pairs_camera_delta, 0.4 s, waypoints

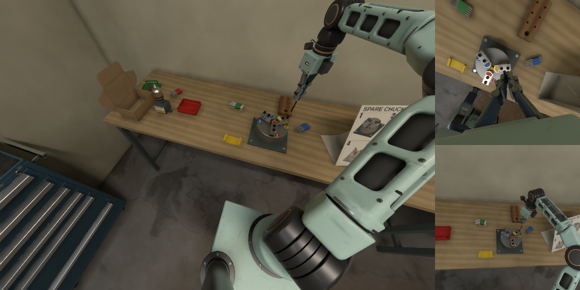R 360 -219 647, 1 55 84, 92 -34 21, 5. Base. Camera 1517, 0 -55 -84

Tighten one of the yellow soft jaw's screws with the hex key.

position x=+0 y=+1 z=+3 rotation rx=+0.0 ry=+1.0 rz=+1.5 grip=-5 | base forward=+0 left=+1 turn_left=+0.0
